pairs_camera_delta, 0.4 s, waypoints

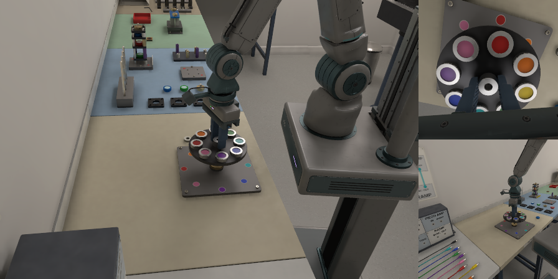R 24 2 927, -5 81 58, -47 -53 70, 28. Base. Camera 1490, 5 -81 -58

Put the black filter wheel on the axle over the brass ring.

position x=-1 y=+16 z=+12 grip=-27
